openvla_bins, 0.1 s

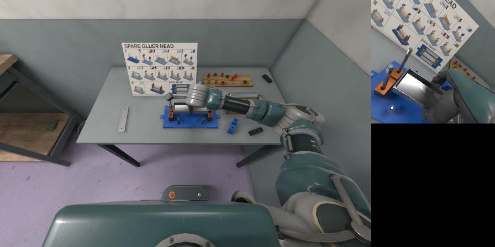R 26 -85 642, 0 50 86, 1 -86 50, 53, tips 15 13 124, 24 80 125, 6 81 125, -10 43 56, -22 42 51. Base. Head 0 60. Camera 606, 0 -50 -86

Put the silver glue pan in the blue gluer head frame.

128 130 131 129 128 128 101 128 128 128 128 128 128 128 128 128 128 128 128 128 128 128 128 128 128 128 128
